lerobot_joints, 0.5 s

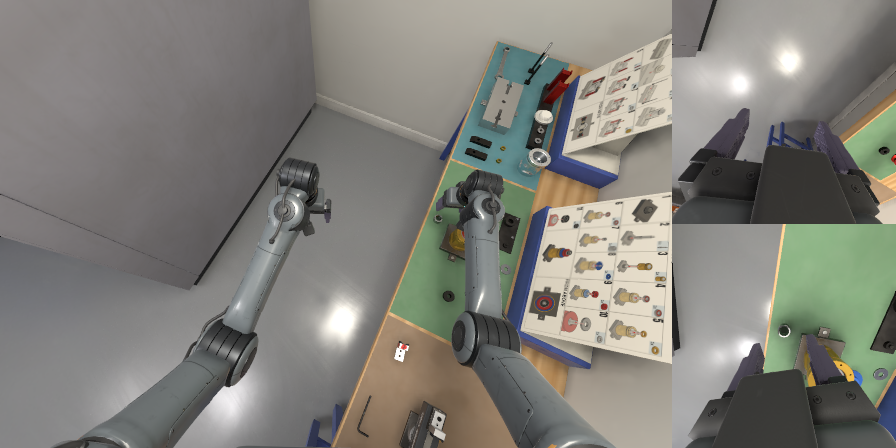R joints 24 3 12 64 2 -78 -10, 596 -353 120, 19 -1 -98, -7 -100 0, 62. L joints 19 -5 -21 86 8 -106 14, 513 83 217, 0 0 -100, 0 -100 0, 94. Torso joints 681. Base. Camera 216 1 928, 36 1 -93, 2 -100 0
{"right_j1.pos": 24.1, "right_j2.pos": 3.3, "right_j3.pos": 12.3, "right_j4.pos": 64.1, "right_j5.pos": 1.6, "right_j6.pos": -77.6, "right_j7.pos": -10.4, "right_grip.pos": 65, "left_j1.pos": 19.4, "left_j2.pos": -5.2, "left_j3.pos": -20.9, "left_j4.pos": 86.0, "left_j5.pos": 8.0, "left_j6.pos": -106.1, "left_j7.pos": 13.7, "left_grip.pos": 100, "t1.pos": 681.0, "forward.pos": 0.0, "left.pos": 0.0, "turn_left.pos": 0.0}

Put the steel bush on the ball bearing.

{"right_j1.pos": 27.0, "right_j2.pos": 4.9, "right_j3.pos": 14.1, "right_j4.pos": 50.3, "right_j5.pos": -6.6, "right_j6.pos": -67.5, "right_j7.pos": -18.4, "right_grip.pos": 65, "left_j1.pos": 19.5, "left_j2.pos": -5.2, "left_j3.pos": -20.9, "left_j4.pos": 86.0, "left_j5.pos": 8.0, "left_j6.pos": -106.1, "left_j7.pos": 13.6, "left_grip.pos": 100, "t1.pos": 681.0, "forward.pos": 0.1, "left.pos": 0.2, "turn_left.pos": 0.0}
